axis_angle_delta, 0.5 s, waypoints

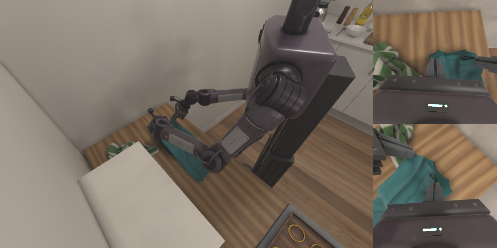R 525 -38 906, 53 22 -82, 38 -93 0, 3. L 596 61 906, 43 -38 -82, -66 -75 0, 5. Base. Camera 193 654 1725, 22 -62 -75, -95 -30 -3

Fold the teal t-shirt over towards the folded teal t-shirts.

right position: 1.5 -1.6 -4.0; rotation: 0.86 0.26 -0.44 0.1; gripper: 0.0
left position: 1.4 -1.6 -4.0; rotation: -0.31 -0.76 0.58 0.1; gripper: 0.7
base: 0.0 0.0 0.0
